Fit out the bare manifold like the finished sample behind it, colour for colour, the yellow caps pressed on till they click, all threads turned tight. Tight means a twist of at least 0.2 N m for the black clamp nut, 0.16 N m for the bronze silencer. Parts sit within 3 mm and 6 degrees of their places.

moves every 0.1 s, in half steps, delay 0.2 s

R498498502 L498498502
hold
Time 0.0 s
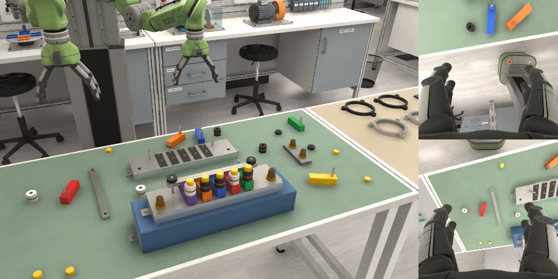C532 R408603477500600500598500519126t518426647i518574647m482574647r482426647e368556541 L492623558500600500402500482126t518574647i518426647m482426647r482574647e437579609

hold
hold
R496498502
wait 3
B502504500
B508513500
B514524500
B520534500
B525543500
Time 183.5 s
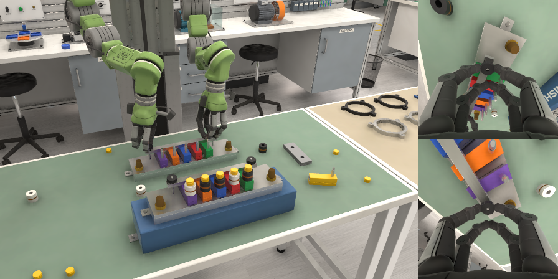C532 R453649487485599502489500401019t518482646i518518646m482506646r482496646e416585548 L504649504488599490563500422019t519516646i518481646m482497646r482507646e496604583

R509500509500590500500 L499500514502588500500i497520492
R507500508500572500500 L501500512500572500500i497520492
R506498506500556500500 L503500510500554500500i497520492
R504498504500542500500 L503500508502540500500i496520492
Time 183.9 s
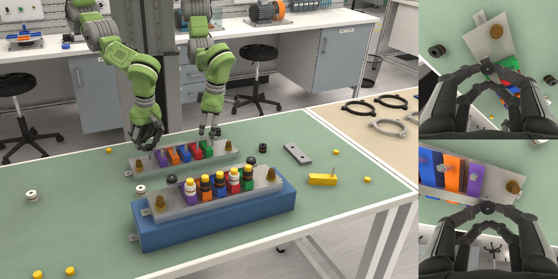C532 R455649490492599512417500444019t518482646i518517646m482506646r482496646e416580546 L503649507485599502484500401019t519516646i518481646m482497646r482507646e497604579

R502498502500524500500 L502500504502522500500i496519493
R500500502t500512495i499482494 L502500502500508500500i496519493
Re496532504 L500500502i496519493e502522494
Re496532504 Li496519493
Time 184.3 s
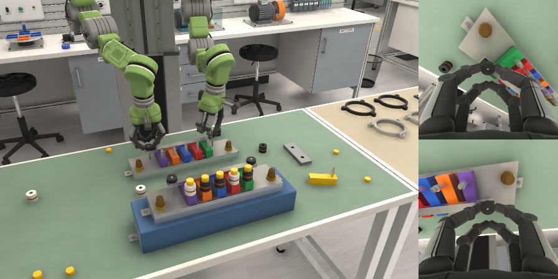C532 R456649491496599515404500474019t518482646i518517646m482506646r482496646e416578545 L503649508487599507454500411019t519516646i518481646m482497646r482507646e497604578

Re498522504 Li496519493
Li496519492
Li496519492
Rt501509496i499486495m500484493r500516492 Lt500490496i497515495m500515492r500485493
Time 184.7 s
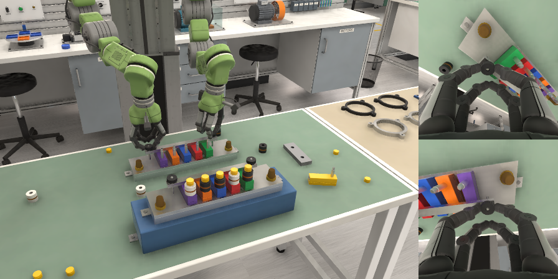C532 R456649491496599514403500474019t518482646i518517646m482506646r482496646e415581546 L503649508487599507453500412019t519516646i518481646m482497646r482507646e497607577

Rt500503499i500495499m500495498r500506498 Lt500497499i499505499m500505498r500495498
Rt500499500i500501500m500501500r500499500 Lt500501500i500499500m500499500r500501500
Rt500499500r500499500 Lt500501500i500499500m500499500r500501500
Rt500498500i500502500m500501500r500498500 Lt500502500i500498500m500498500r500502500
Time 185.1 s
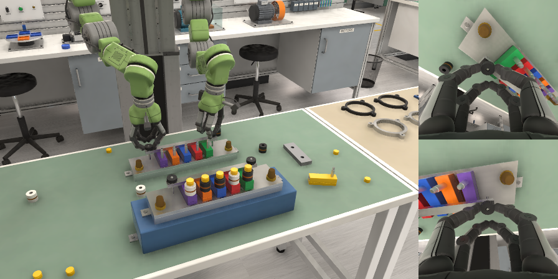C532 R456649491496599514403500474020t518481646i518517646m482507647r482496647e415581546 L503649508487599507453500412020t519517646i518481646m482496647r482507646e497607577

Rt500498500i500502500m500502500r500498500 Lt500502500i500498500m500498500r500502500
Rt500494500i500506500m500507500r500493500 Lt500506500i500494500m500493500r500507500
Rt500492501i500508500m500515500r500485500 Lt500509500i500491500m500484500r500515500
Rt500495501i500506500m500515500r500483500 Lt500506500i500493500m500482500
Rt500499500i500502500 Lt500501500i500497500
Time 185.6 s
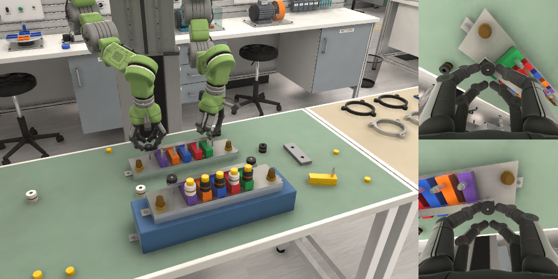C532 R456650491496599514403500474026t518478646i518520647m482509647r482493647e415581546 L503649508487599507453500412026t519520647i518478646m482494647r482510647e497607577

Rt500502500i500499500 Li500502500
Li500504500
R498498502500496500500t500502500 L498498502500496500500
R496496500500478500500 L498496500500480500500
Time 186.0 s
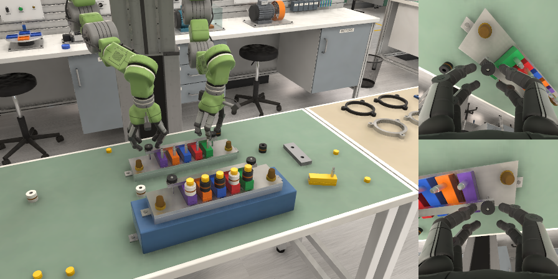C532 R456649491496599514403500474037t518473647i518526647m482524647r482476647e415581546 L503649508487599507453500412038t519526647i518471646m482476647r482524647e497607577

R494496500500458500500 L498494496500458500500
R492498499498436500500 L498490494500436500500
R490498495498416498500 L497484490500418500500
R489498493500402500500 L499482490500404500500
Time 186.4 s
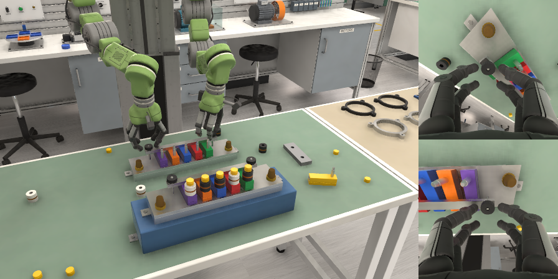C532 R455649491494599514409500458034t518475647i518525647m482525647r482475647e416582546 L503649508486599505468500405034t519525647i518475646m482475647r482525647e497606578

R491500491500392500500 L501482490500396500500
R495498488500388500500 L505488490500392500500
R495498488500390500500 L507496489500392500500
R499500486500390500500 L510500493500392500500
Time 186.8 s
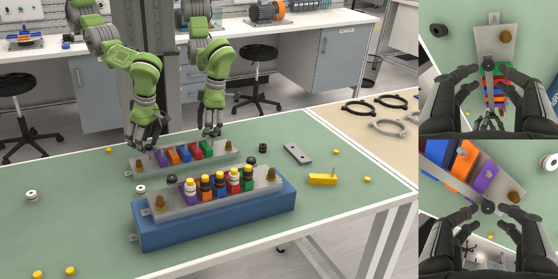C532 R453649488487599506459500409034t518475647i518525647m482525647r482475647e416585547 L503645505486599495537500407034t519525647i518475646m482475647r482525647e496605581

R501500488498388500500 L510502495498392498500
R505500490498388500500 L510500497500392498500
R507498491500390500500 L512496499500392500500
R509490491500390500500 L512496503498390500500
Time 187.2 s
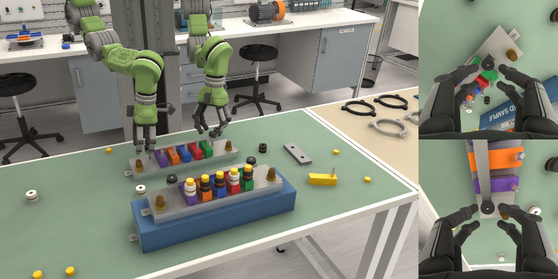C532 R453649485487599494540500408034t518475647i518525647m482525647r482475647e415590550 L506645503495599486593500464034t519525647i518475646m482475647r482525647e495604584

R512482495500388500500 L512498505498390500500
R512480499500388500500 L511502509500392500500
R512484501498390500500 L509506511500392500500
R512490503498390500500 L507514514500392500500
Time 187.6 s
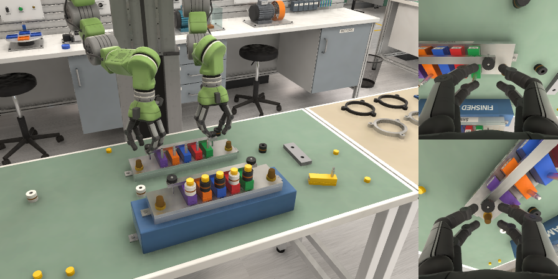C532 R455648483494599487591500459034t518475647i518525647m482525647r482475647e412594553 L509645503506599486594500535034t519525647i518475646m482475647r482525647e495601585

R512496505500388500500 L505522514498390500500
R511504507500388500500 L503516514498390500500
R509508511500388500500 L501504516500390500500
R507500514500390500500 L497498516500392500500
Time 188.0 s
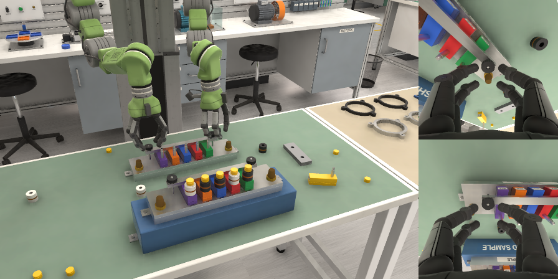C532 R459645483508599487587500550034t518475647i518525647m482525647r482475647e411597554 L511648505515599496529500596034t519525647i518475646m482475647r482525647e495598584

R505492516500390500500 L493498515498392500500
R501492516498390500500 L491500515498390500500
R499498516500388500500 L489498513500390500500
R495504514500390500500 L489498509500392500500
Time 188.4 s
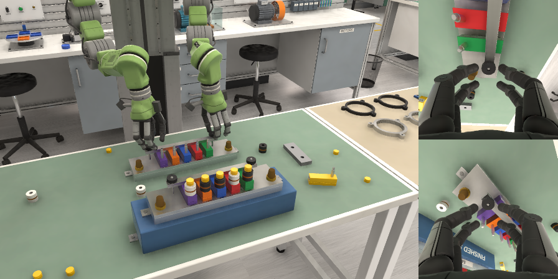C532 R461645486515599497521500598034t518475647i518525647m482525647r482475647e411598552 L511649509513599507450500586034t519525647i518475646m482475647r482525647e495592581

R493510513500394500500 L488500507500396500500
R493514511500410500500 L488500505500412500500
R493516509500428500500 L490498503498430500500
R495514508500444500500 L492498503498444500500
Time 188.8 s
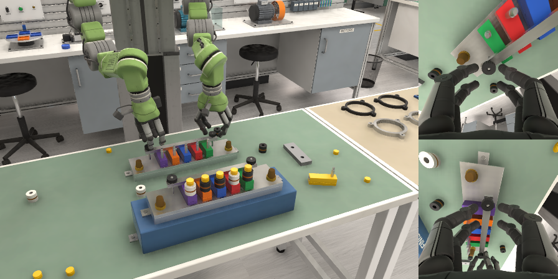C532 R460646489512599509442500582034t518475647i518525647m482525647r482475647e413598548 L508649511504599515403500523034t519525647i518475646m482475647r482525647e496586578

R494508506500458500500 L494500502500458500500
R496502504498476498500 L496500502500478500500
Re502522496 Le500528498
R498500502500500500500 L498498500500500500500
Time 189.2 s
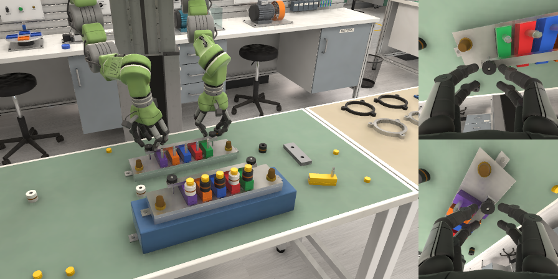C532 R459649490508599513414500551034t518475647i518525647m482525647r482475647e414599547 L507649511497599515402500482034t519525647i518475646m482475647r482525647e496583578

Re505516492
hold
hold
Rt500503500i500497500m500497500r500504500 Lt500497500i500502501m500504500r500497500
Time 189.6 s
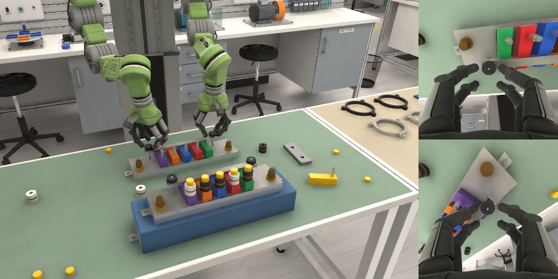C532 R459650491507599513411500545034t518475647i518525647m482525647r482475647e414600547 L506649511497599515403500476034t519525647i518475646m482475647r482525647e496587578

Rt500505500i500495500m500494500r500506500 Lt500495500i500504501m500506500r500495500
Rt500505500 Lt500495500i500505500r500495500
Rt500505500i500495500m500494500r500506500 Lt500495500i500506500m500506500r500495500
Rt500505500i500495500m500494500r500506500 Lt500495500i500506500m500506500r500495500
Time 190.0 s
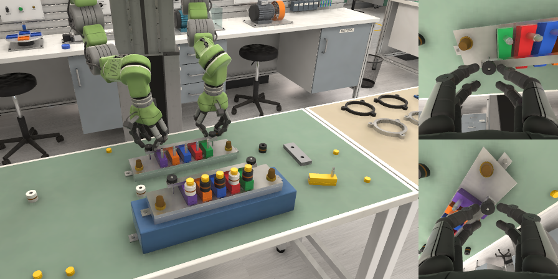C532 R459649491507599513411500545028t518479647i518522647m482522647r482479647e414601547 L506649511497599515403500476029t519522647i518477647m482479647r482522647e496587578

Rt501500500i500495500m500494500r500506500 Lt500499500i500506500m500506500r500495500
Ri500499500m500494500r500506500 Li500501500m500506500r500495500
Rm500494500r500506500 Lm500506500r500495500
Rm500494500r500506500 Lt500500499m500506500r500495500
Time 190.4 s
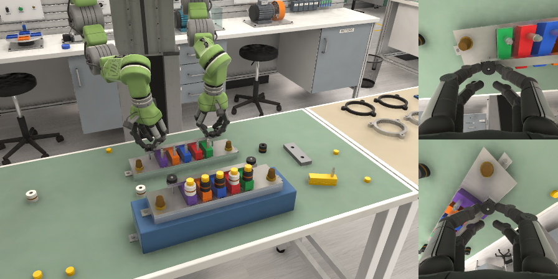C532 R459649490507599513411500545023t518480647i518519647m482515647r482485647e414601547 L506649511497599515403500476022t519520647i518481648m482485647r482516647e496587578

Rm500494500r500507500 Li500501499m500506499r500495499
Rt499501500m500494500r500507500 Lm500506500r500494500
Rt499503499i500496499m500496498r500504498 Lm500505500r500495500
Rt500508497i500488496m500490495r500510494 Lr500495500
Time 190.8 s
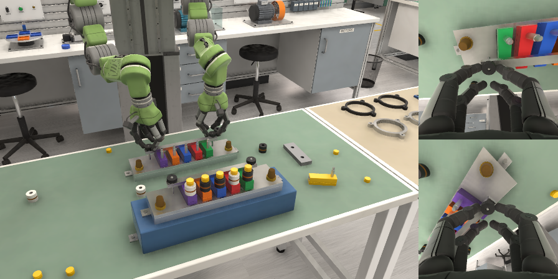C532 R459649491507599513411500546024t519480647i518519647m482509647r482491647e414601547 L506649511497599515403500476024t519521647i518481647m482491647r482511647e496587578

Rt500513495i500481493m500484491r500516490 Lt500498500i500504499m500503499r500497499
Rt500514494i500479491m500482490r500518489 Lt500492498i500512496m500511494r500490495
Rt500514495r500518491 Lt500487496i500519493m500518490r500483491
R500498500500502500500r500517491 L500500502500502500500t500486495i500521492m500520489r500481490
R502498500500520500500 L502498502500520500500t500486494i500521491m500520489r500481490
R504498498500542500500 L504498504500540500500
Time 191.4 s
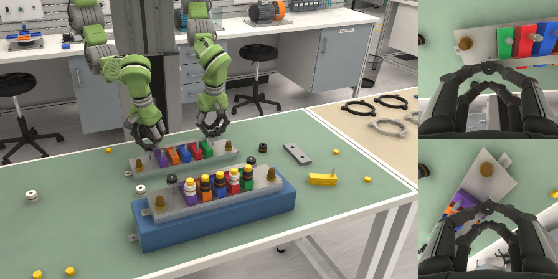C532 R459650491507599513411500545019t518482646i518517646m482506645r482495645e414601547 L506649511497599515403500476021t519519647i518482647m482495646r482507646e496587578

R506498496500566500500 L506500502500564500500
R506498494500586500500 L510498501500582500500
R505498492498598500500 L512498499500596500500
R503498488498606500500 L510498495500604500500
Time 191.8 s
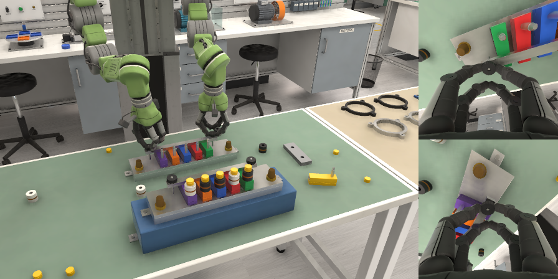C532 R460650490511599511428500570019t518482646i518517646m482506645r482495645e413601548 L508649511501599515400500505019t519518646i518483646m482496646r482506646e496588578

R501498488500610500500 L510498493500608500500
R499498488500610500500 L507498491500608500500
R495498488500610500500 L505498492500610500500
R491498489500610500500 L503498490500610500500
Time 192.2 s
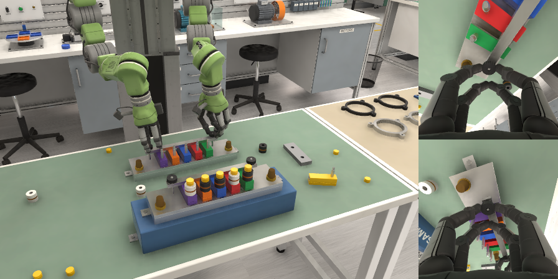C532 R461650487515599502488500599019t518482646i518517646m482506645r482495645e411601551 L510649510510599512424500565019t519518646i518483646m482496646r482506646e495592579

R489498491500612500500 L501498490500610500500
R487498493500612500500 L497498490500608500500
R486498495500610500500 L495498490500608500500
R486498497500610500500 L493498490500610500500
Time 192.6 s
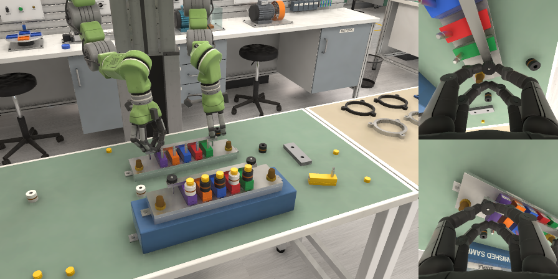C532 R460650484510599489573500568019t518482646i518518646m482506645r482495645e410599554 L512649506515599499506500600019t519518646i518483646m482496646r482506646e495598583

R484498501500612500500 L491498493500610500500
R484498505500610500500 L490498495500608500500
R484498507500610500500 L488498497500610500500
R487498509500610500500 L486498501500610500500
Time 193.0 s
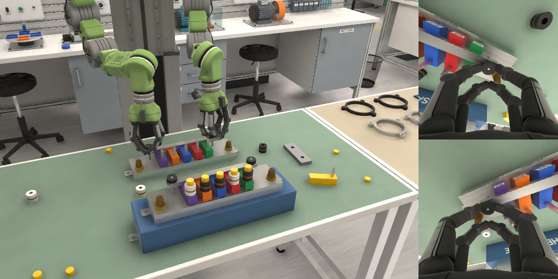C532 R457650482499599485600500491019t518482646i518518646m482506645r482495645e412596553 L510649503510599488577500564019t519518646i518483646m482496646r482506646e495601586

R489498513500612500500 L486498503500608500500
R491498515500612500500 L488498505500610500500
R493498515500612500500 L489498509500610500500
R497498516500612500500 L489498511500610500500
